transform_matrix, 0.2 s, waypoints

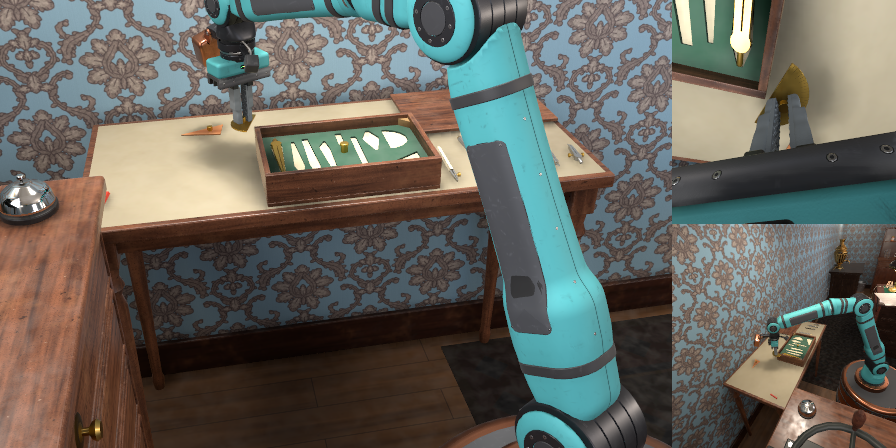R 852 141 93, 0 1 -100, -13 99 1, 11. Camera -411 651 688, 74 -42 -53, -50 -87 -2
matrix: -0.992 -0.129 -0.001 0.852 -0.129 0.992 0.006 0.141 0.001 0.006 -1.000 0.093; gripper: 0.011

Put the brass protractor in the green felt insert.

matrix: -0.951 0.311 0.004 0.829 0.311 0.951 -0.003 0.102 -0.004 -0.001 -1.000 0.093; gripper: 0.008
